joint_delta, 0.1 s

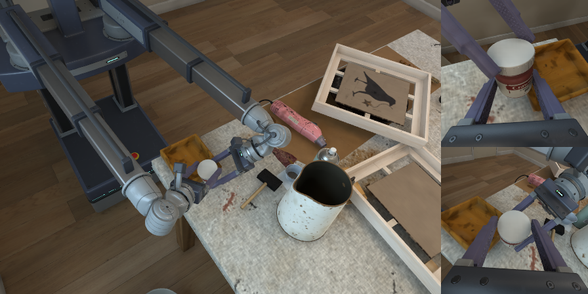R joints -5 222 213 63 -111 70, 782 92 124, -43 80 -42, 84 53 15, 59. L joints 7 191 211 -135 112 -101, 778 108 67, -29 -69 -66, -95 28 12, 56. Torso joints 496. Camera 1154 -192 873, -45 39 -81, 57 82 8

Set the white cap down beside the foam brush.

R513501501514498498490 L499499499488495503490
